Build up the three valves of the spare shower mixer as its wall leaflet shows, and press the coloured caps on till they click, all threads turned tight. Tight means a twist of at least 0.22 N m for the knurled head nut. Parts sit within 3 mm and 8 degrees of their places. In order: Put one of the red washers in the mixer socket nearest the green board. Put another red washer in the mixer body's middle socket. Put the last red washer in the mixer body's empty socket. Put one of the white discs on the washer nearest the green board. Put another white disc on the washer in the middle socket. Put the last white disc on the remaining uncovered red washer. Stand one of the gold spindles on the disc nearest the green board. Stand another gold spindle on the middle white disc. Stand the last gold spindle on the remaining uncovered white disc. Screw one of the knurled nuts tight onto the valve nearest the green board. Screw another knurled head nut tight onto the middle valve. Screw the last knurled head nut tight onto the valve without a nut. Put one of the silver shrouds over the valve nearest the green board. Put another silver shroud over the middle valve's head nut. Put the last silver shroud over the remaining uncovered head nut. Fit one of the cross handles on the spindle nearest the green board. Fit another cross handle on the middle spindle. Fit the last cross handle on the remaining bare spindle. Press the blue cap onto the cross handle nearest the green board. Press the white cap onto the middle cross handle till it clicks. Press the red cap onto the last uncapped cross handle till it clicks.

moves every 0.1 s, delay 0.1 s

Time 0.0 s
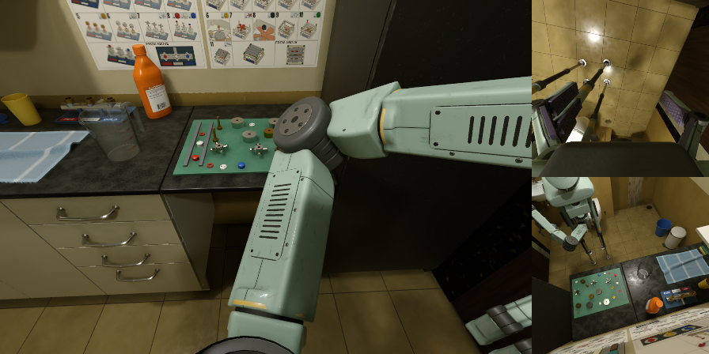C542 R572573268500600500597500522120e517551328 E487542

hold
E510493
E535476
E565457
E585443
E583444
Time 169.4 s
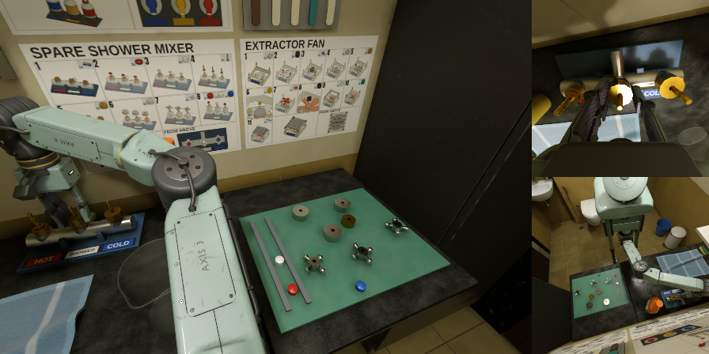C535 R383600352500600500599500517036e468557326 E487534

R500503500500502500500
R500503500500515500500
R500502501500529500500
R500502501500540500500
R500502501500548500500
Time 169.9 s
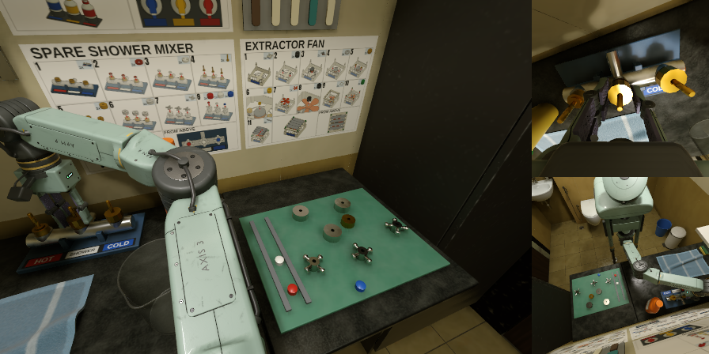C535 R383601352500600500599500489036e468557326 E487534

R500502501500551500500
R500502501500552500500
R500502501500551500500
R500502501500551500500
R500502501500552499500
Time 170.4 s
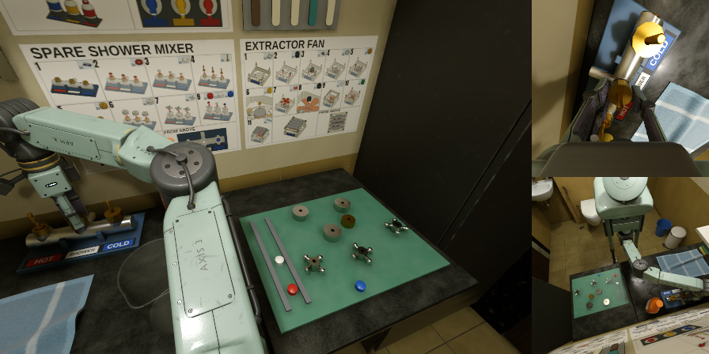C535 R383601352500600500551500414036e468554326 E487534

R500502501500551499500
R500502501500552500500
R500502501500552500500
R500501501500551500500
R500501501500549500500e499491496
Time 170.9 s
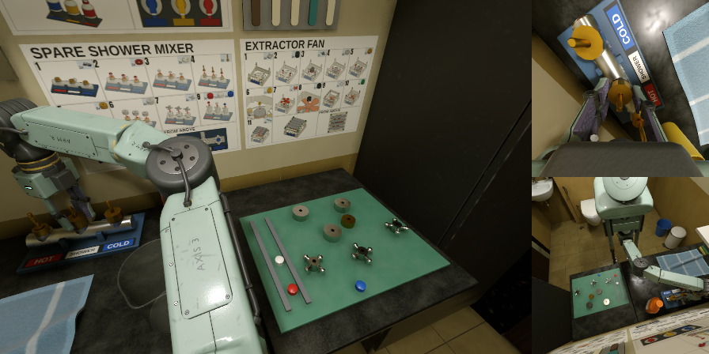C535 R383601352500600500469500405036e468552325 E487534

R500501501500538500500
R500501501500526500500
R500501502500513500500
R500501501500504500500
hold
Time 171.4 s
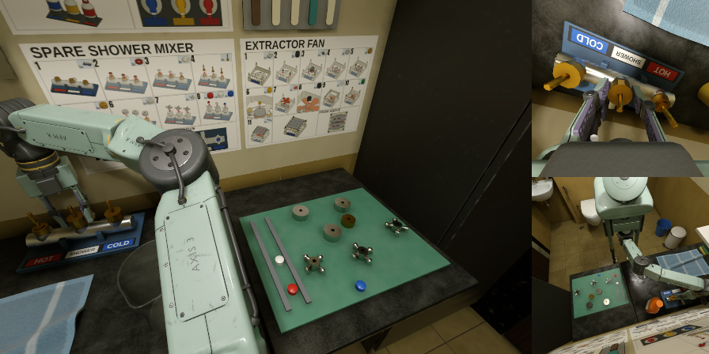C535 R382601352500600500420500439036e468548323 E487534

hold
R500501501500500500511
hold
R500501501
hold
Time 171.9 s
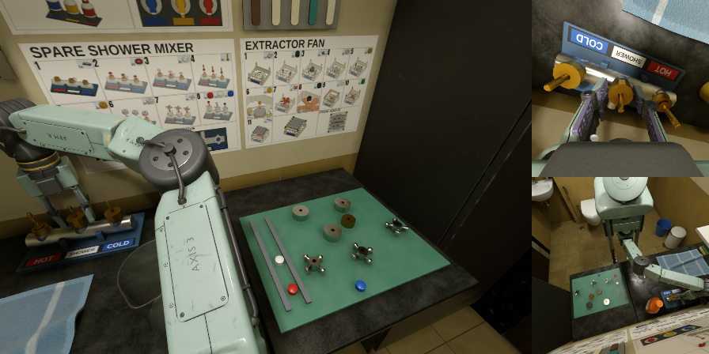C535 R383601352500600500420500440045e468548323 E487534

R500500500500492500500
R500500500500477500500
R500500500500463500500
R500500500500454500500
R500500500500449500500
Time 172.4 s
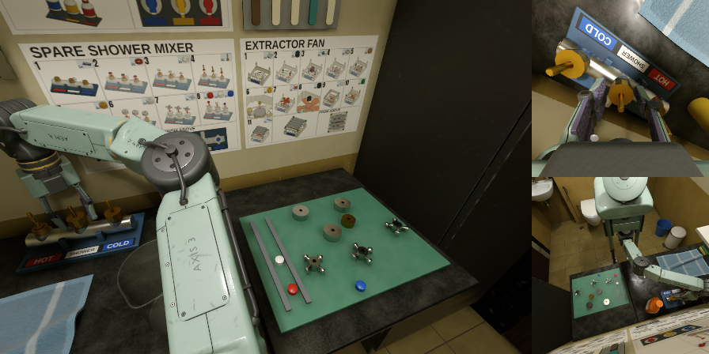C535 R383601352500600500442500418047e468550324 E487534

R500500500500449500500
R500500500500447500500
R500500500500448500500
R500500500500447500500
R501501500500448500500
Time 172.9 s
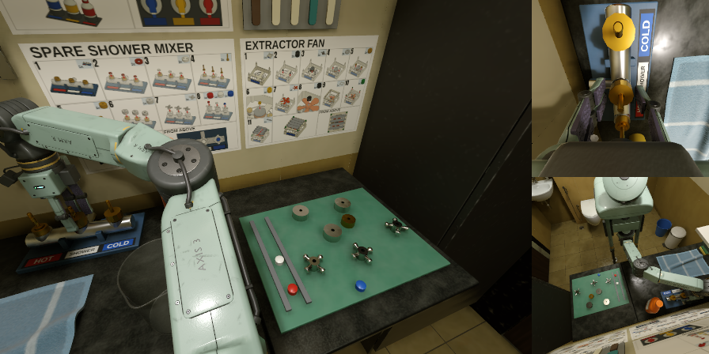C535 R382601352500600500534500406047e468554325 E487534

R500500500500448500500
R500500500500447500500
R500500500500447500500
R500501500500447500500
R500500500500447500500
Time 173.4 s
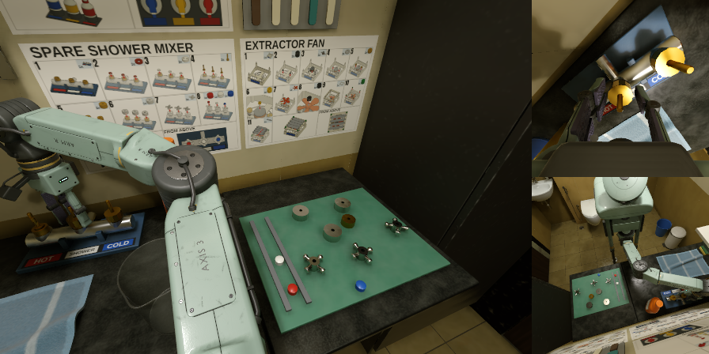C535 R383601352500600500599500485047e468557327 E487534

R500500500500447500500
R500500500500447500500
R500500500500447500500
R500500500500454500500
R500500500500468500500
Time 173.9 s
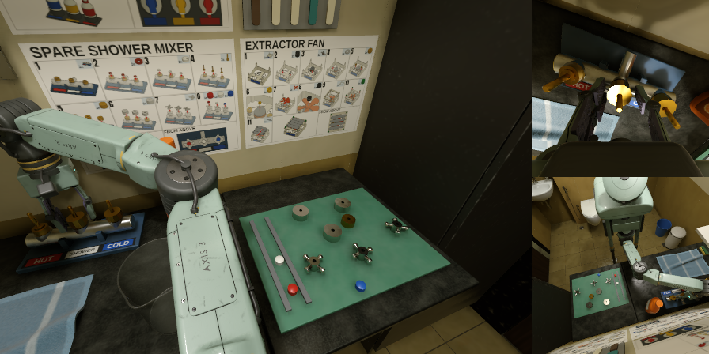C535 R383601352500600500568500573047e467560327 E487534

R499500500500481500500
R499500500500491500500
hold
hold
R500500499500501500478
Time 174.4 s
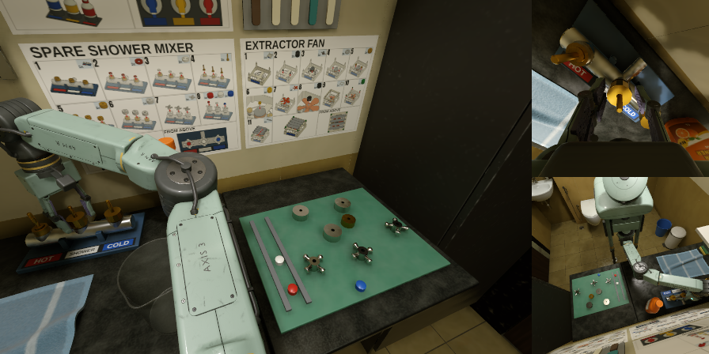C535 R383601352500600500548500588047e467560327 E487534

hold
hold
hold
hold
hold
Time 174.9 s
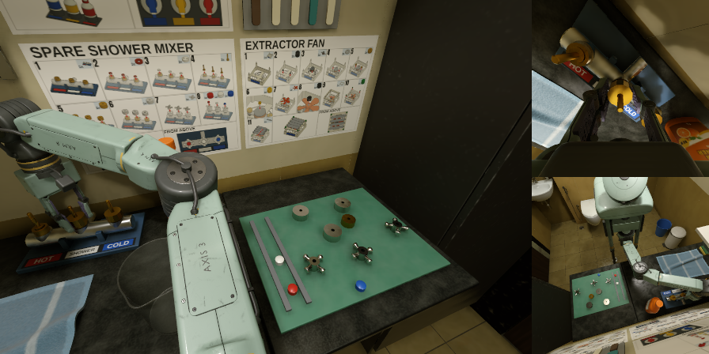C535 R382601352500600500549500587037e467560327 E487534

hold
hold
R500500501500504500500
R500501501500511500500
R500501500500524500500
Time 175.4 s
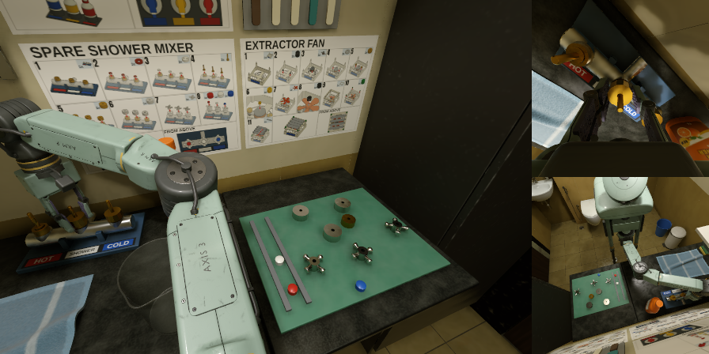C535 R382601352500600500552500585036e467560327 E487534

R500501500500539500500
R500501500500548500500
R500501501500550500500
R500501501500550500500
R500501501500551500500
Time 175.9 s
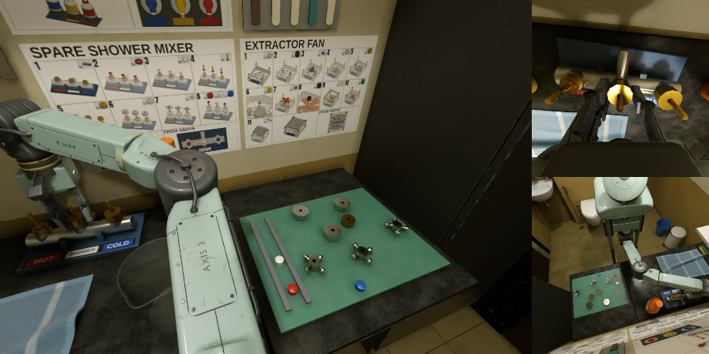C535 R382601352500600500597500524036e468558327 E487534

R500501501500551499500
R500501501500551499500
R500501501500552499500
R500501501500552499500e499492497
R500501501500551499500
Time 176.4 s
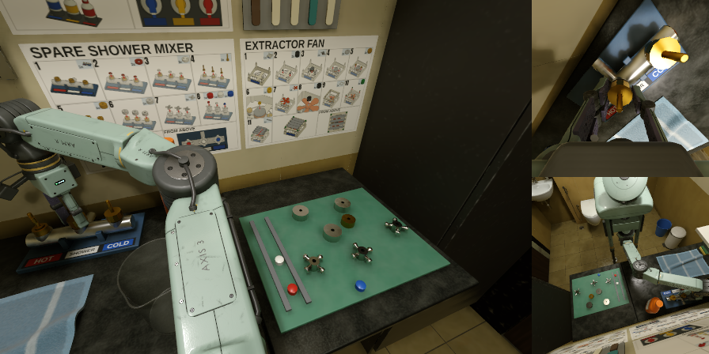C535 R383601352499600500576500435036e468555326 E487534

R500501501500550499500
R500500501500552499500
R500500501500552500500
R500500501500550500500
R500500501500551500500
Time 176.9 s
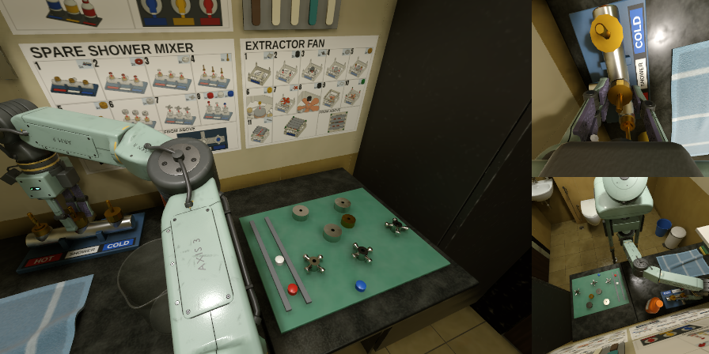C535 R383602352500600500492500400036e468552325 E487534

R500500501500552500500
R500500501500551500500
R500500501500541500500
R500500501500519500500
hold
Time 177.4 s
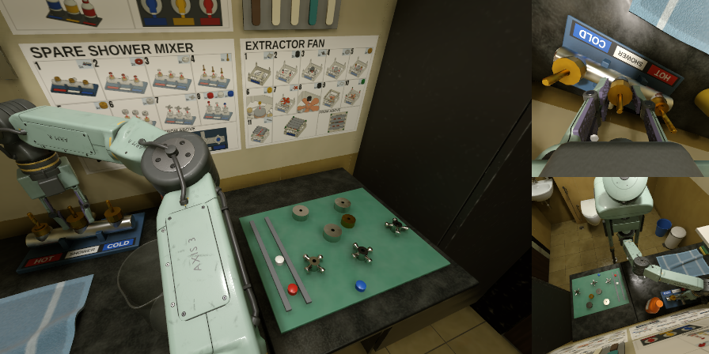C535 R382602352500600500421500439036e468549324 E487534

hold
R501500501500500500511
hold
R500500501
hold
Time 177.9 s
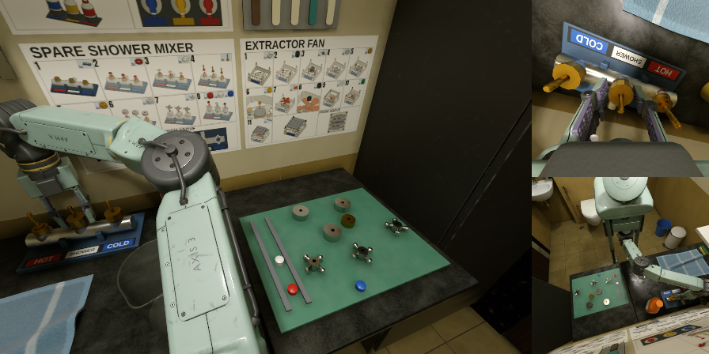C535 R383602352500600500420500440048e468549324 E487534

R500500500500497500500
R500500500500484500500
R500500500500470500500
R500500500500458500500
R500500500500451500500
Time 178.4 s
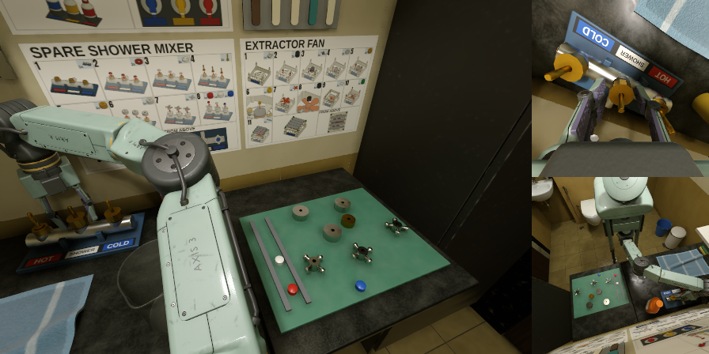C535 R383602352500600500436500423048e468550324 E487534

R500500500500448500500
R500500500500447500500
R500500500500448500500
R500500500500448500500
R500501500500447500500
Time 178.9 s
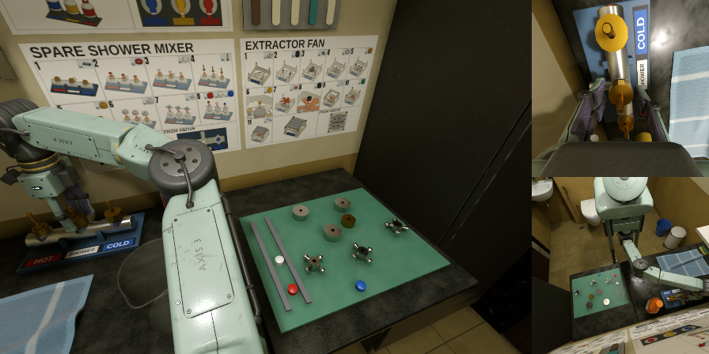C535 R383602352500600500533500406048e468555326 E487534

R500500500500447500500
R500500500500447500500
R500500500500448500500
R500501500500448499500
R500500500500448500500
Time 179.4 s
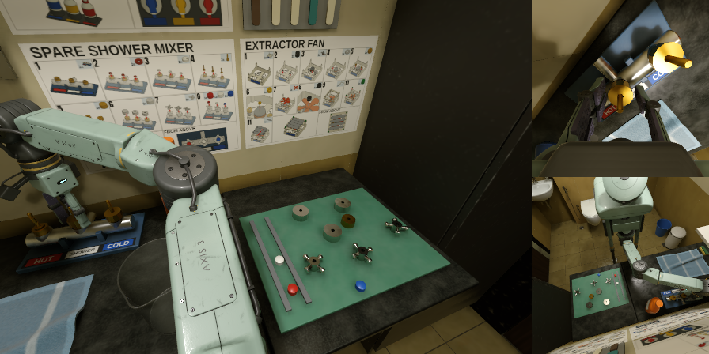C535 R383602352500600500597500475048e468558327 E487534

R500500500500447500500
R501500500500448500500
R500500500500448500500
R500500500500449500500
R499500500500460500500
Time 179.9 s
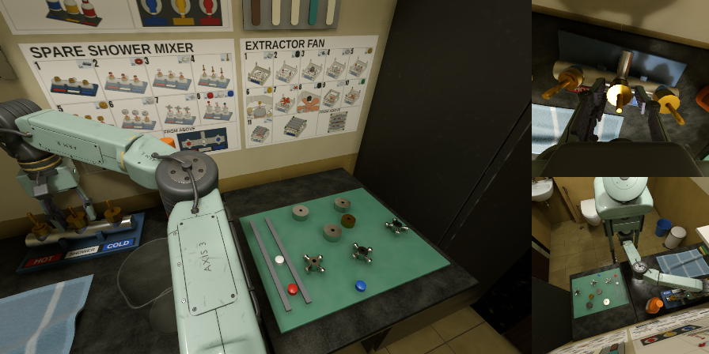C535 R383602352500600500575500566048e468560327 E487534

R499500500500474500500
R500500500500487500500
hold
hold
R500500500500500500478
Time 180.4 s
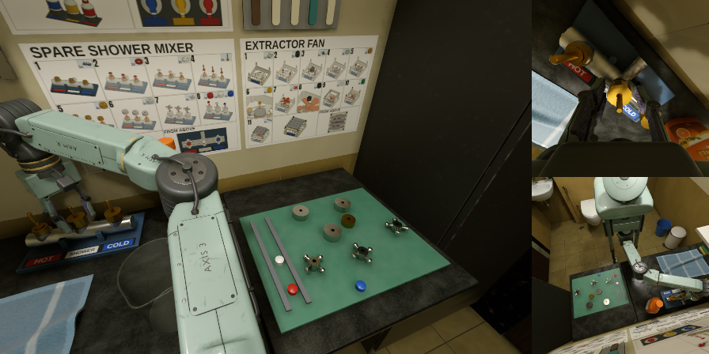C535 R383602352500600500548500587048e467560327 E487534

hold
hold
hold
hold
hold
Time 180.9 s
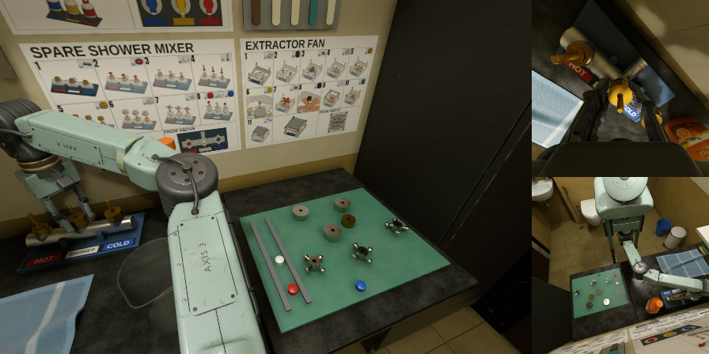C535 R383602352500600500548500588037e467561327 E487534

hold
hold
R500500500500501500500
R500501500500508500500
R500501500500517500500
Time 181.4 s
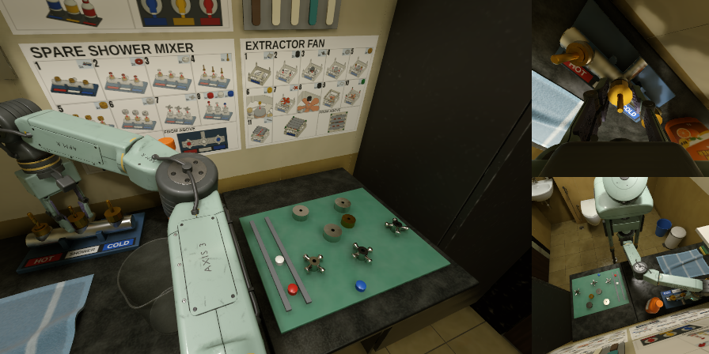C535 R382602352500600500550500587036e467560327 E487534

R500501501500531500500
R500501501500544500500
R500501501500550500500
R500501501500552500500
R500501501500551499500
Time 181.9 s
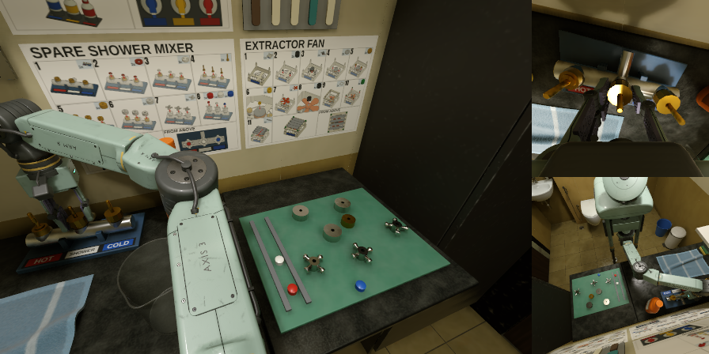C535 R382602352500600500591500542036e468559327 E487534

R500501501500551499500e501492497
R500501501500552499500
R500501501500552499500
R500501501500551499500
R500501501500550499500
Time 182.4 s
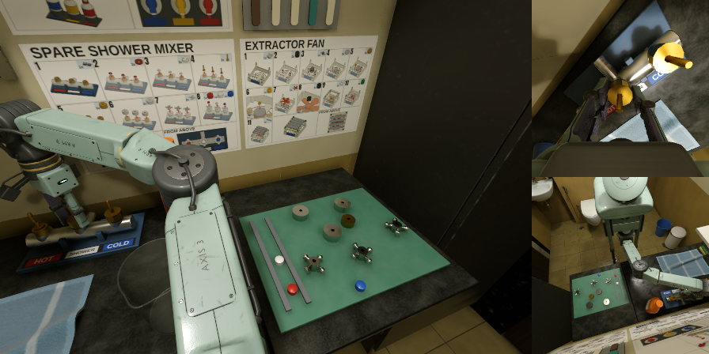C535 R383602352499600500582500443036e468555326 E487534

R500501501500552499500
R500501501500552499500
R500501501500551499500
R500501501500552499500
R500501501500552500500
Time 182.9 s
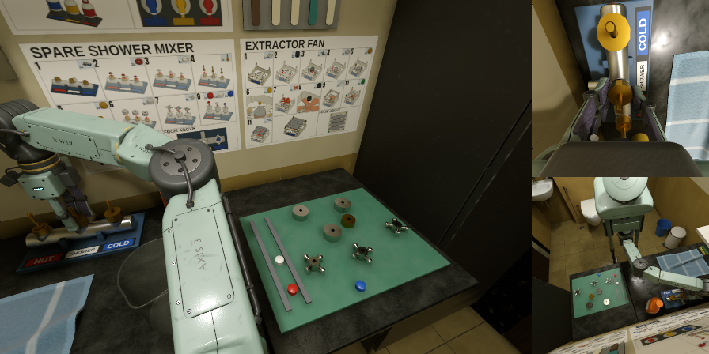C535 R383602352500600500511500401036e469553325 E487534

R500500501500551500500
R500500501500551500500
R500500501500547500500
R500500501500530500500
R500500501500512500500
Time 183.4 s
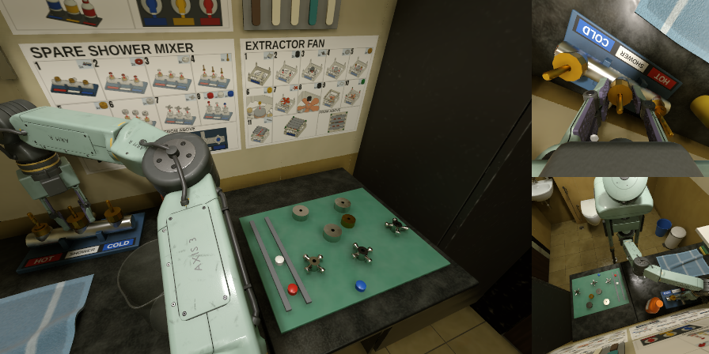C535 R382602352500600500423500436036e468550324 E487534

hold
hold
R501500501500499500511
hold
hold
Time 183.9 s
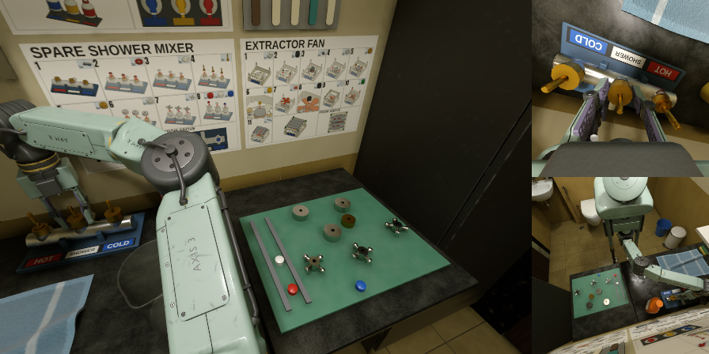C535 R383602352500600500420500440039e468549324 E487534

hold
R499500500500497500500
R500500500500485500500
R500500500500470500500
R500500500500458500500
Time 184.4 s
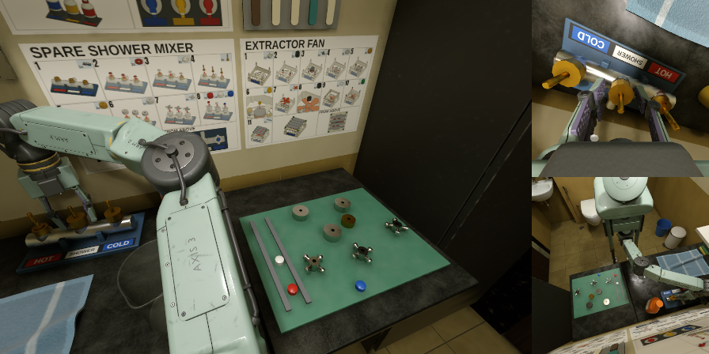C535 R383602352500600500426500433047e468550324 E487534

R500500500500451500500
R500500500500449500500
R500500500500449500500
R500500500500448500500
R500500500500448500500
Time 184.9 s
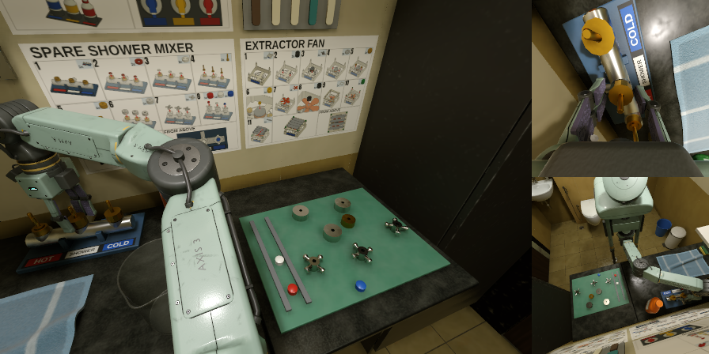C535 R383602352500600500505500400047e468553325 E487534

R500501500500446500500
R500500500500447500500
R500500500500448500500
R500500500500447500500
R500501500500448500500
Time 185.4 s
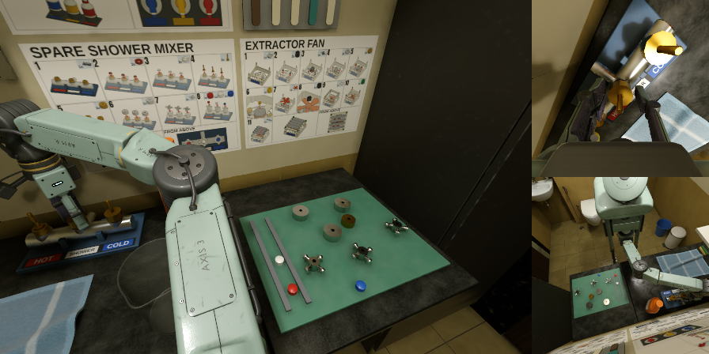C535 R383602352499600500590500457047e468557327 E487534

R500500500500447500500
R500500500500446500500
R500500500500447500500
R500500500500447500500
R500500500501450500500
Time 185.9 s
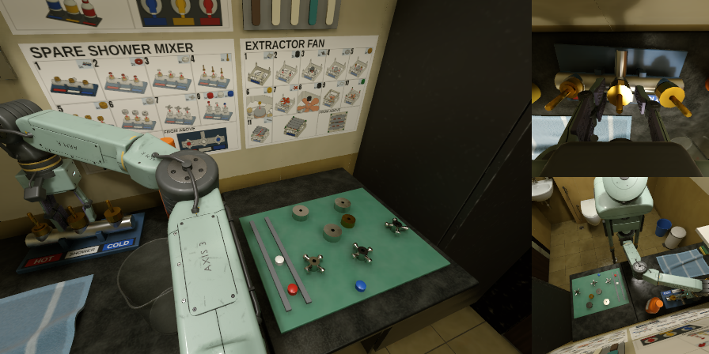C535 R383602352500600499586501550047e468560327 E487534

R500500500501460500500
R500500500500474500500
R500500500500486500500
hold
hold
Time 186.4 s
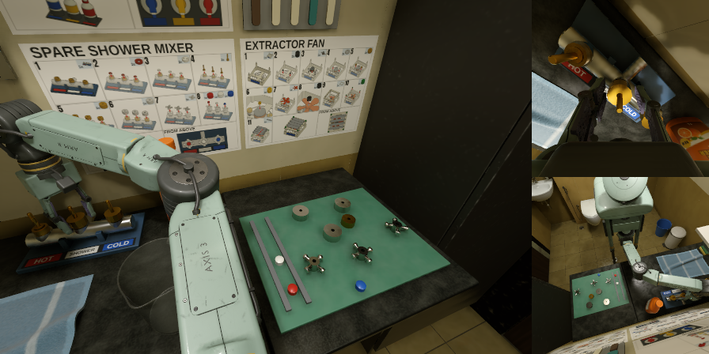C535 R383602352500600500548500588047e468561328 E487534

R500500500500501500478
hold
hold
hold
R500500501
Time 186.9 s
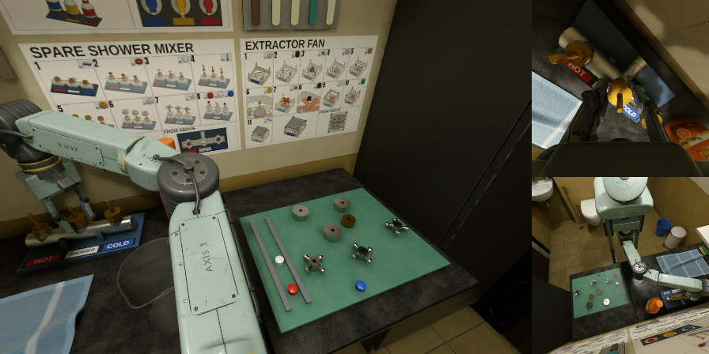C535 R383602352500600500549500587037e468561328 E487534

hold
hold
hold
R500500501500501500500
R500501501500508500500
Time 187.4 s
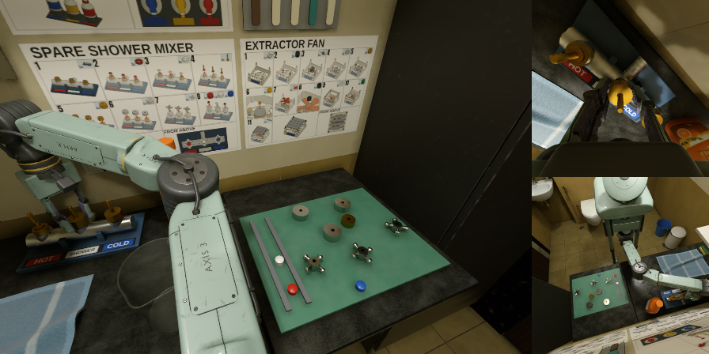C535 R383602352500600500549500587036e468561328 E487534

R500501501500517500500
R500501501500531500500
R500501501500545500500
R500501501500550500500
R500501501500552500500
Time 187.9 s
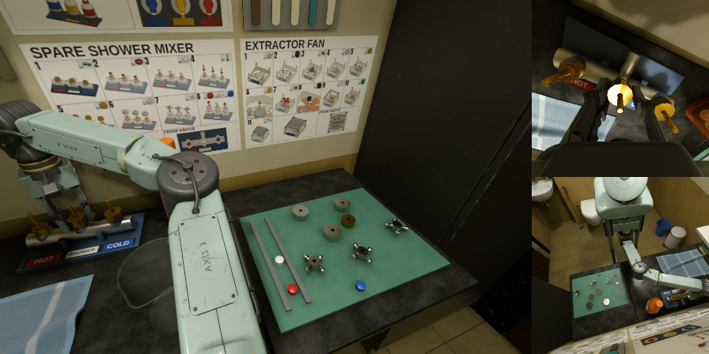C535 R383602352500600500586500550036e468559327 E487534

R500501501500551500500
R500501501500552500500
R500501501500553500500
R500501501500552500500e500493498
R500501501500552500500
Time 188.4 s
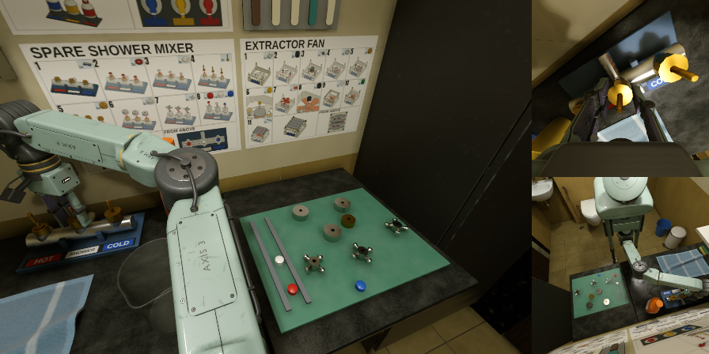C535 R383602352500600500591500460036e468557327 E487534

R500501501500552500500
R500501501500551500500
R500501501500552500500
R500501502500552500500
R501501501500553500500
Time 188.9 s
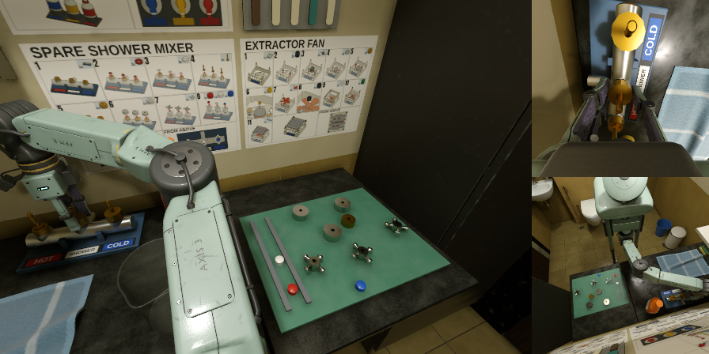C535 R382602352500600500520500402036e468554326 E487534

R501500501500552500500
R501500501500552500500
R501500501500551500500
R501500501500549500500
R501500501500531500500
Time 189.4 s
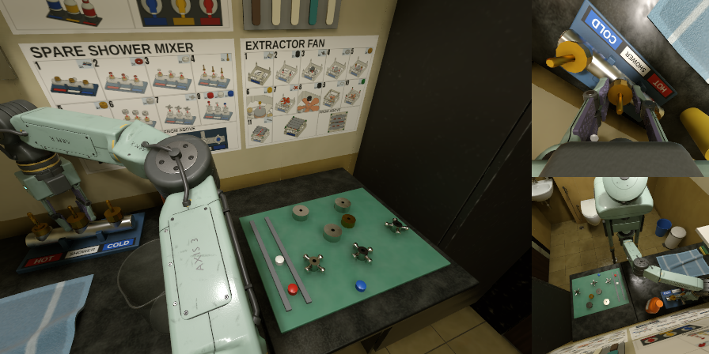C535 R382602352500600501433500426036e468550324 E487534

hold
hold
hold
R501500501500501500511
hold
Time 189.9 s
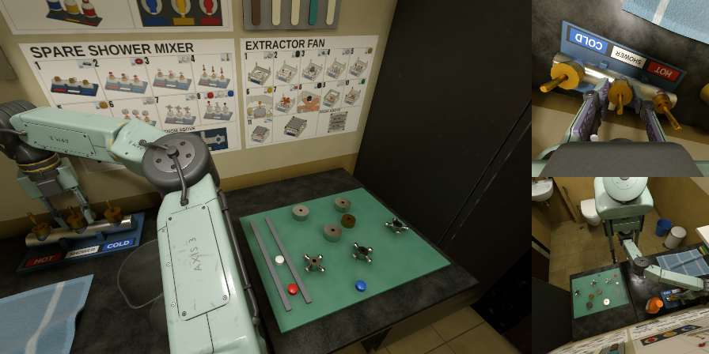C535 R382602352500600501420500440036e468550324 E487534

hold
hold
R500500499499491500500
R500500500499477500500
R499500500500463500500
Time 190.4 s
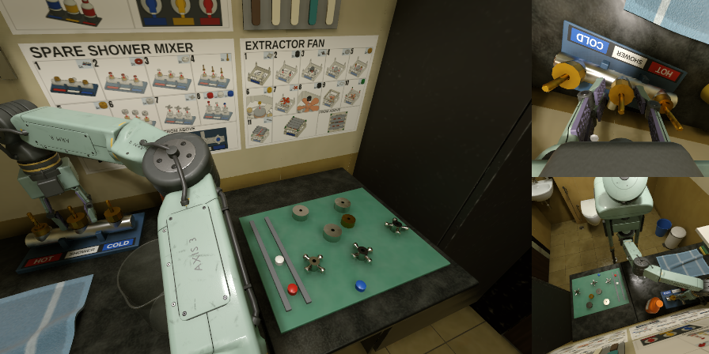C535 R383602352500600500426500433048e468551324 E487534

R499500500500454500500e500502500
R500501500500449500500
R500500500500447500500
R500500500500448500500
R500500500500447500500
